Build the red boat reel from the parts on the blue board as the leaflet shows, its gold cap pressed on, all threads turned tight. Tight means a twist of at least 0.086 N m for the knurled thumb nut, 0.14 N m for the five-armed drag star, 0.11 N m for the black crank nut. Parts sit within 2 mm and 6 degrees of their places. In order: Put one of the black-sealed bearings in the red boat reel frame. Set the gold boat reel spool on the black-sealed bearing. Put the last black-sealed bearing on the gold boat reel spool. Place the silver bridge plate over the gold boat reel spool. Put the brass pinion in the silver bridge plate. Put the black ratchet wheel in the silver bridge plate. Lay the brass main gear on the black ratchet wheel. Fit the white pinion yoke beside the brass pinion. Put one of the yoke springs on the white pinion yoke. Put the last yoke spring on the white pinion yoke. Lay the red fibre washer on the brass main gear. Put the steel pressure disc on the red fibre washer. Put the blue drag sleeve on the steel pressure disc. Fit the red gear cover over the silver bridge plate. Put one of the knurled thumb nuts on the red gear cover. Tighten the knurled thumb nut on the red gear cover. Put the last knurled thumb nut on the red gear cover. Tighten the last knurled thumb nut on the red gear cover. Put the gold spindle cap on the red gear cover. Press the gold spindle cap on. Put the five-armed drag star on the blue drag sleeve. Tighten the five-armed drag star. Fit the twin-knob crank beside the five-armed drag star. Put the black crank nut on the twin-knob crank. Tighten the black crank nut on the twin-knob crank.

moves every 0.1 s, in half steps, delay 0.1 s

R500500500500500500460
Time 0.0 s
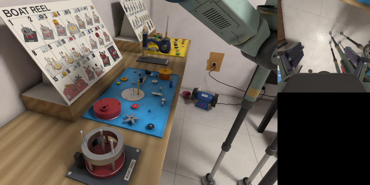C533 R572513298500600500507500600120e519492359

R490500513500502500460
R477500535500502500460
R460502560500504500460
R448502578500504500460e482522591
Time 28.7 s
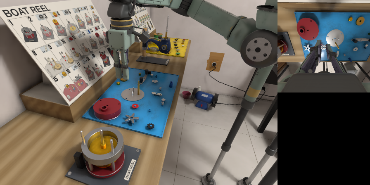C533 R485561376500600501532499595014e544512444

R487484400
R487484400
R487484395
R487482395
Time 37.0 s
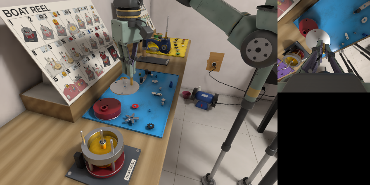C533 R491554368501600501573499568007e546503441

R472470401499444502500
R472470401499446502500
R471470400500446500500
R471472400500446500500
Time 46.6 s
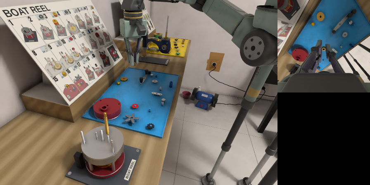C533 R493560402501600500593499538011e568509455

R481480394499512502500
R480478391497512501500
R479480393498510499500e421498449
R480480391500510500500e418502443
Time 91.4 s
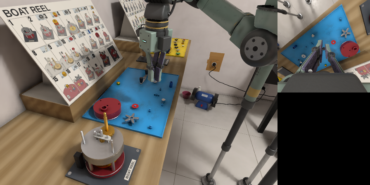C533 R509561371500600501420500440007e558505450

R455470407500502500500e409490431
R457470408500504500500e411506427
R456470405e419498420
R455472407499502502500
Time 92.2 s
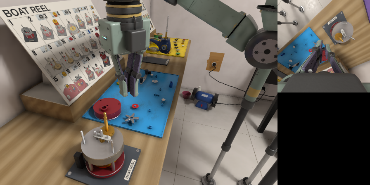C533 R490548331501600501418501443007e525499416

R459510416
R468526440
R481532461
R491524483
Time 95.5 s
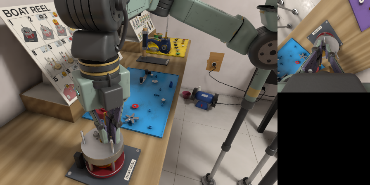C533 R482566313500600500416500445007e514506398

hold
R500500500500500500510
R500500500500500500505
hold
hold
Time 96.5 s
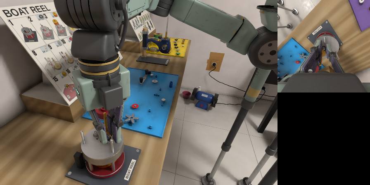C533 R482564313500600500416500445013e514506398

R501418503500498500500
R503418515500492500500e512474503
R507430532500486500500
R512478555500478500500
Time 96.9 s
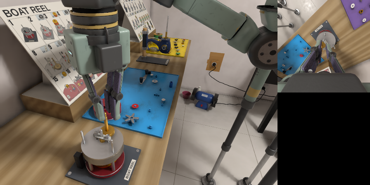C533 R483547315500600500418500443013e517499397

R517524575501470498526
R518554580501468498500
R517560579500470500500
R517564579500470500500
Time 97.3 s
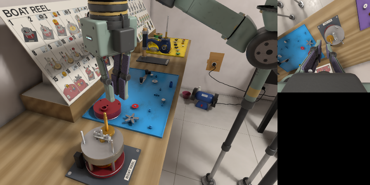C533 R486549329500600500431500428017e521502411

R518564577501468498500
R517562575501468498500
R518562577500470500500e535550567
R518562577500470500500e539552564
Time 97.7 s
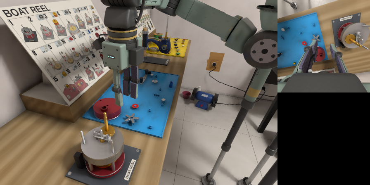C533 R489563346500600500449500414039e528511427

R517562575501470498500
R516564576503468499500
R515560574502470501500
R514546559500478500500
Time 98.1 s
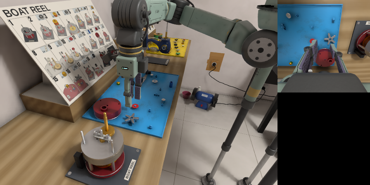C533 R493578364500600500474500404039e540524444

R510532538500484500500
R504518521
hold
hold
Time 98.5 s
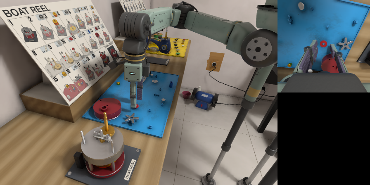C533 R495584372500600500483500401039e545527448

hold
R503508499
R504518498
R504522498
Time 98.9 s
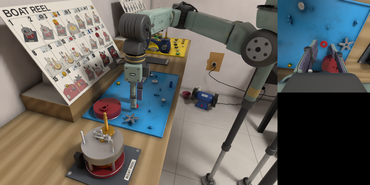C533 R495585372500600500483500401039e545527448

R501520498
R500510500
hold
hold
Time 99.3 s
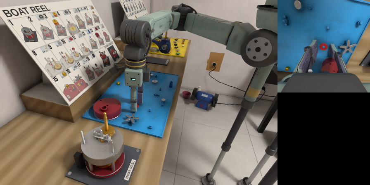C533 R496588371500600500483500401039e544529448

R500500500500500500462
hold
hold
hold
hold
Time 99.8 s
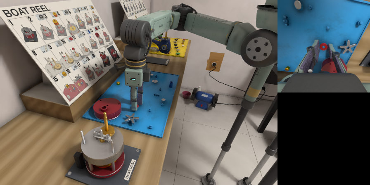C533 R496588371500600500483500401025e544529448

hold
hold
hold
hold
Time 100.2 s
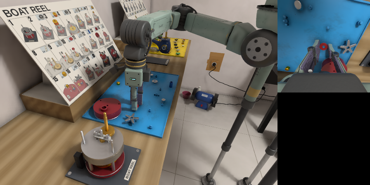C533 R496588371500600500483500401024e544529448

hold
R498476499500498500500
R499448495500496500500
R495428485500490500500
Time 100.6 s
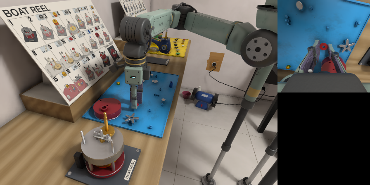C533 R496583371500600500484500401024e544526447

R492424474501484498500e476468477
R485422454501474498500e459470462
R481426441500464500500
R477434429500456500500
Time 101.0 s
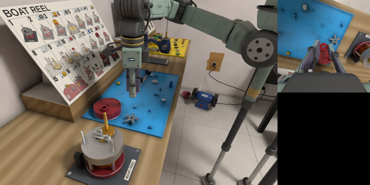C533 R493568364500600500499500400024e539521443

R474444422500452500500
R472448417500450500500
R473450419499450502500e461452428
R474448418499448502500e465450424
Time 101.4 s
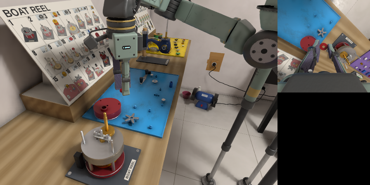C533 R488556347501600500535500406024e527514428

R472450417499448502500
R472476417500450500500
R475502420500452500500
R482522439499462502500
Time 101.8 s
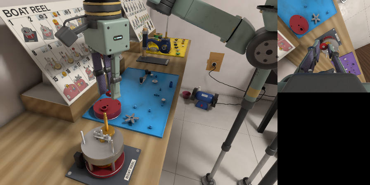C533 R482548329501600501568500426024e519507411

R489530463499476502500
R493522484
hold
hold
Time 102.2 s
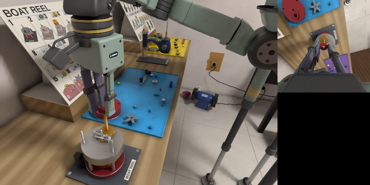C533 R480552321500600500578500437024e514510403

hold
R499506502
R499512502
R501518503
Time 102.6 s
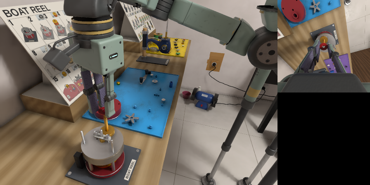C533 R479553322500600500578500437024e514511403

R502520501
R500518500
R500514500
R500508500
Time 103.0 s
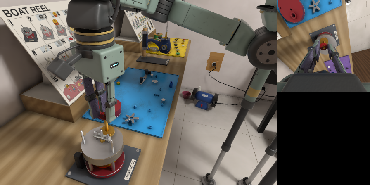C533 R480557322500600500578500437024e514512404

R500506500
hold
hold
R500514500
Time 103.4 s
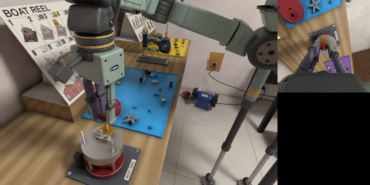C533 R480558322500600500578500437024e514513404

R500528500
R500536500
R500532500
R500524500
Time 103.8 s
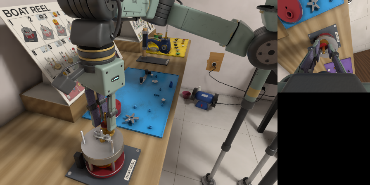C533 R480564322500600500578500437024e513515404

R500516500
R500508500
R500502500
hold
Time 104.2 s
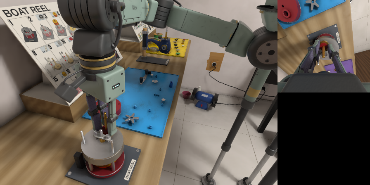C533 R480567322500600500578500437024e513517405

hold
R500500500500500500510
R500500500500500500505
hold
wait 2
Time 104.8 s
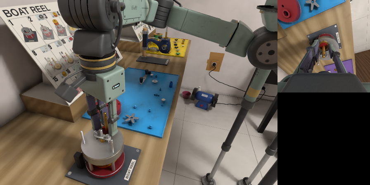C533 R480567322500600500578500437029e513517405

hold
R500474500
R500446500
R501424503
R503420506
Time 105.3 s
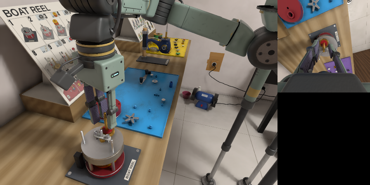C533 R480559322500600500578500437029e514514404

R509424524
R516436544
R527468569
R534506585500500500509e535516583
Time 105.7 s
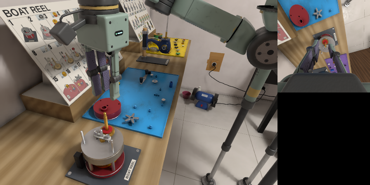C533 R482544329499600500578501437029e517507407

R536530590e541526589
R534538589e556502586
R536540590e564502586
R536540590e562516580
